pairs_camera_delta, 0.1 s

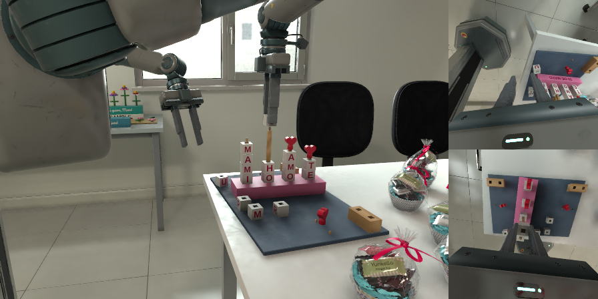R 124 -86 877, -1 97 25, 19 25 -95, 28. L -100 -24 997, 26 95 -20, 86 -13 49, 41. Base. Camera 1151, 0 -97 -26

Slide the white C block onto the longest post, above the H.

R: position x=+1 y=+21 z=+5 rotation rx=+0.2 ry=+0.0 rz=+0.3 grip=-27 | L: position x=+37 y=+23 z=-11 rotation rx=+0.0 ry=-0.3 rz=+0.0 | base forward=+0 left=+0 turn_left=+0.0
